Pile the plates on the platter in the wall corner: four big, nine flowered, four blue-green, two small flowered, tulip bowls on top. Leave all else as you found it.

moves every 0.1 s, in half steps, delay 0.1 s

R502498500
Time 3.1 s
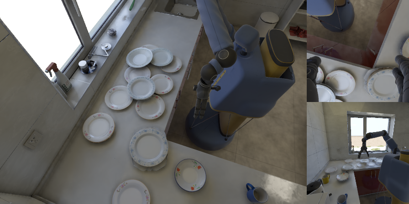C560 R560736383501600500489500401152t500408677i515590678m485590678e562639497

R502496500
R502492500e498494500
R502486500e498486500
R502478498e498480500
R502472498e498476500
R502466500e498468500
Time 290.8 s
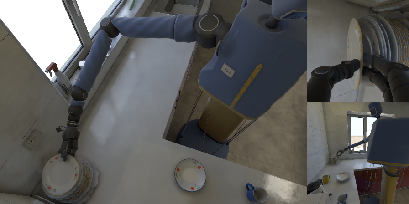C560 R375760312481553417512585551000t500495673i515516677m485515677e435676478

R502496494534500492500t500523485i500485494m500483494
R504496494534500492500
R502496494534500492500
R502496496528500494500
R504498496520500496500t500521487i500483493m500481492
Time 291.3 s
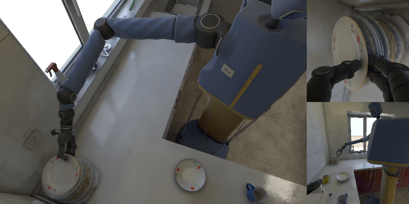C560 R375761311486575436517566573000t500497672i515517678m485517678e430669465

R502496500512500498500
hold
hold
R504496500
R504498498504500500500t500515491i500486495m500485494
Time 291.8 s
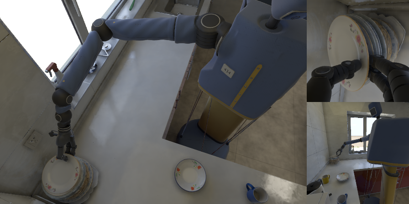C560 R374761311486578439517562576000t500497672i515517678m485517678e429668462

R502496492518500496500t500505497i500495498m500495498
R500492488532500492500t500499500i500501500m500501500
R502490484538500492500t500498500i500501500m500502500
R502494488540500492500t500497500i500502499m500502499
R502496488540500492500t500495500i500502499m500502499
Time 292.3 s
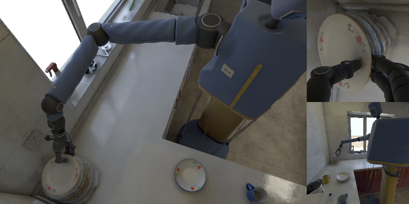C560 R374761309492592461520540589004t500495672i515521679m485521679e426661441

R502496490540500492500t500479503i500511499m500510499
R506500498540500492500t500467504i500521499m500519499e510460356
R508502510540500492500t500464503i500526499m500523498
R508500522530502496500t500481501i500524498m500522498
R510498526516502498500t500495500i500512499m500516498e506462460
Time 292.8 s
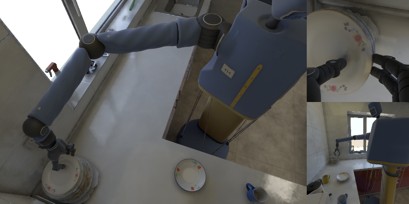C560 R375762310498599490522510597059t500460676i515542677m485541677e427653415

R506478524498500502500i500496501m500499501e498460516
R504458512486500504500t500502501i500489502m500491502e492478554
R504462508484500504500
R504474502488500502500m500493500
R504486498m500497500
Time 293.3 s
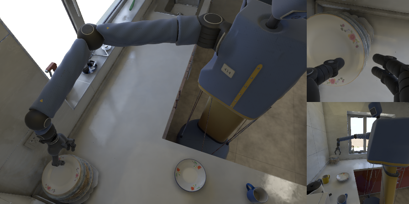C560 R375756314496599484522517596058t500460677i515540678m485540678e427646423

hold
hold
hold
hold
hold
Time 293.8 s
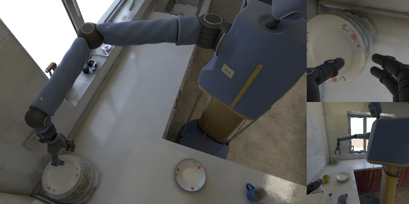C560 R375756314496599483522517596057t500460677i515539678m485539678e427646424

hold
hold
hold
R524494494498494502500t500509500i500491500m500492500
R548488486494486502500t500513500i500488500m500488500
